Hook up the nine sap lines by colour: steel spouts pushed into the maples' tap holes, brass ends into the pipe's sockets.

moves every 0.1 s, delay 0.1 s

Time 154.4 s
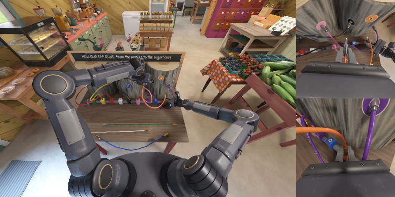C550 R538677397442550565575500566012e615610306 L493621386515588546596497474014e426556309 E500550

hold
hold
R500508497497500499500
R499499498500500500500
R499497499
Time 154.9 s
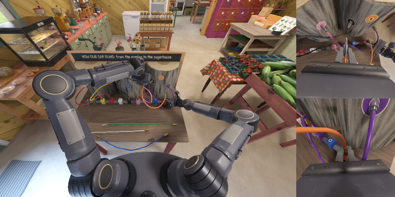C550 R538677397442550565575500566012e616610306 L493621386515588546596497474014e425556309 E500550

R499497499500500500514
hold
R499498499
hold
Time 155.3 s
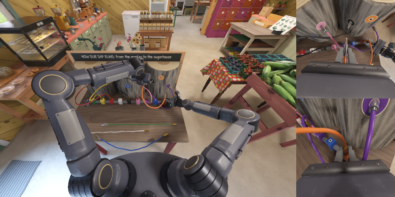C550 R538676396442550565575500566023e615609305 L493620386515588546596497474014e425556308 E500550

R500500498
R502498496
R504496494
R508492489
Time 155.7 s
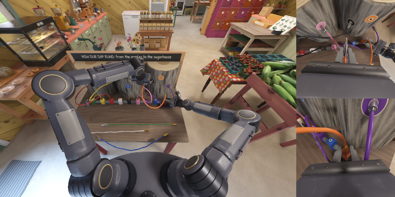C550 R538676395442550565575501566026e616609304 L493620386515588546596497474014e425556308 E500550

R510489486500500500497
R509485488
R507480491
R507471490
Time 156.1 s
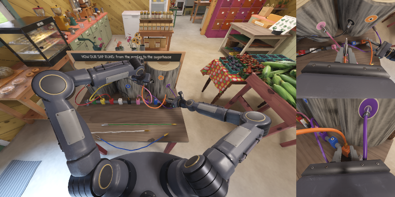C550 R542671391442550565575501566026e619605300 L493620386515588546596497474014e425556308 E500550

R510462488
R512454485
R513453481500499499500 L500499499
R512460472498498496500 L507499499500499501500
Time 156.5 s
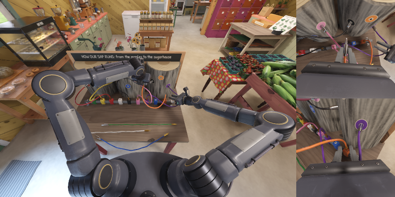C550 R547655385442550565575500566023e621592291 L493621386515588546596497474014e425556308 E500550

R511469462496497493500e496457464 L516499500
R509484452495495490500e492459463 L528499501501498501500
R508496445493494487500e487459464 L538500502502496501500
R507502442492494486500e482459466 L547501504502495501500
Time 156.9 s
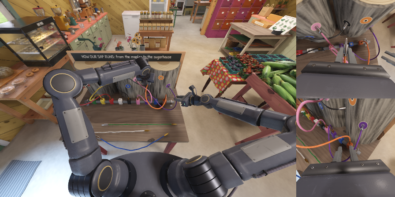C550 R552644366447562557570495571023e617569273 L504620387512587547597498477014e435557313 E500550

R507503444493494486500e479462467 L548503507502496501500
R507503448493494487500 L540511512502497501500
R506502453494494489500 L529517517
R503501464495496491500 L516517517501499500500
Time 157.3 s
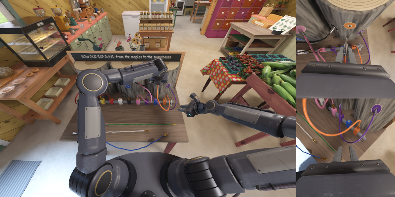C550 R555646344456577547563490577023e607554259 L521625392509587549598500482014e452564320 E500550

R502501476497497494500 L507513513
R500500488 L502507506
hold
hold
